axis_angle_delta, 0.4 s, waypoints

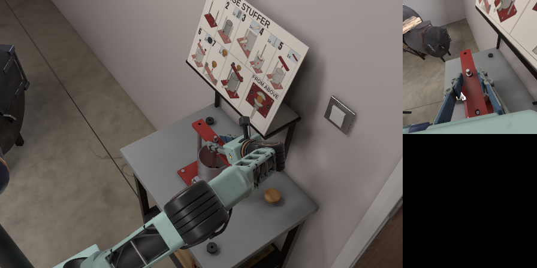R 556 226 248, 0 79 -61, 100 0 0, 39. Base. Camera 62 -400 1224, 37 53 -76, 83 -56 1

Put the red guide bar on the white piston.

position: 0.0 0.0 -1.6; rotation: 0.99 -0.13 0.03 0.1; gripper: 3.0
base: 0.0 0.0 0.0
